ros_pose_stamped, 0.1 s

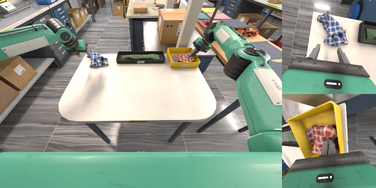R 839 -378 47, 12 41 -91, 0 -91 -41, 4. L 731 359 119, 50 1 -86, 0 -100 -1, 60. Base. Head 0 52. Camera 132 1 488, 61 0 -79, 0 -100 0
right_pose: {position: {x: 0.8389, y: -0.3780, z: 0.0467}, orientation: {x: -0.976, y: 0.011, z: -0.058, w: 0.209}}
right_gripper: {position: 0.0037}
left_pose: {position: {x: 0.7307, y: 0.3588, z: 0.1194}, orientation: {x: -0.966, y: 0.004, z: -0.260, w: 0.005}}
left_gripper: {position: 0.0598}
base: {forward: 0.0000, left: 0.0000, turn_left: 0.000}
head: {pan: -0.001, tilt: 0.908}

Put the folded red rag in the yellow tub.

right_pose: {position: {x: 0.8388, y: -0.3795, z: 0.0458}, orientation: {x: -0.976, y: 0.012, z: -0.059, w: 0.209}}
right_gripper: {position: 0.0056}
left_pose: {position: {x: 0.7305, y: 0.3586, z: 0.1196}, orientation: {x: -0.966, y: 0.004, z: -0.260, w: 0.004}}
